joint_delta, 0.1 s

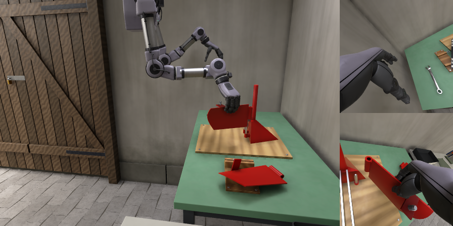R joints 0 0 91 -27 -74 65, 439 -342 195, -1 10 -99, 49 -87 -9, 0, tips 15 44 123, 22 59 125, 5 55 125, -11 52 121, -29 52 109. L joints 8 6 124 5 -94 3, 474 290 395, 0 0 -100, -100 0 0, 96, tips 15 12 123, 26 -105 124, 5 -106 125, -16 -106 122, -40 -102 103. Torso joints 732. Base. Camera 124 -1420 516, 1 96 -29, 100 -2 -3

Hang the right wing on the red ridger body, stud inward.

R497471510480508468500t504530484i499482492m500487492r500497499l499500500 L500499499500501500500 B500500500
